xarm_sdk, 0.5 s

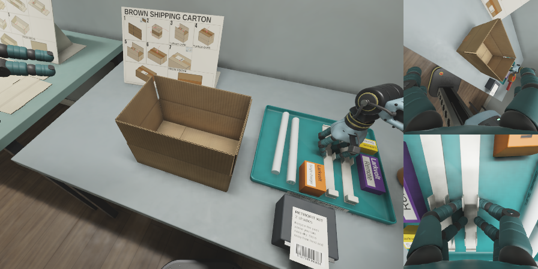R 474 -426 21, 0 0 -100, 34 94 0, 22, tips 18 -19 131, 19 19 131, -19 13 129, -19 -14 129. L 371 300 330, 33 -47 -82, 28 -78 56, 112, tips 19 87 118, 19 -86 118, -19 -88 118, -19 88 118. Base. Head 0 52. Camera 128 0 546, 62 0 -79, 0 -100 0
right.set_servo_cartesian([473.7, -425.9, 21.5, -179.9, -0.1, 160.1])
right.set_gripper_position(168)
right.move_thumb(18.2, -19.4, 130.7)
right.move_index(18.6, 18.9, 131.2)
right.move_middle(-18.6, 13.5, 129.3)
right.move_ring(-18.6, -13.6, 129.3)
left.set_servo_cartesian([371.4, 300.0, 330.3, 145.8, -7.2, 24.7])
left.set_gripper_position(850)
left.move_thumb(18.5, 86.8, 118.3)
left.move_index(18.6, -86.4, 118.5)
left.move_middle(-18.6, -87.7, 118.1)
left.move_ring(-18.6, 87.7, 118.1)
base.move(0.0, 0.0, 0.0)
head.move(-0.1, 51.7)

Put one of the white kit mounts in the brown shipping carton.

right.set_servo_cartesian([473.4, -395.8, 91.9, -180.6, 0.8, 165.7])
right.set_gripper_position(45)
right.move_thumb(18.1, -2.3, 124.9)
right.move_index(18.6, -8.5, 119.0)
right.move_middle(-18.6, -4.5, 121.7)
right.move_ring(-18.6, 4.7, 121.8)
left.set_servo_cartesian([371.6, 299.9, 330.3, 145.8, -7.2, 24.7])
left.move_thumb(18.5, 87.4, 117.8)
left.move_index(18.6, -88.0, 118.2)
left.move_middle(-18.6, -88.0, 117.9)
left.move_ring(-18.6, 88.0, 117.9)
base.move(0.0, 0.2, 0.0)
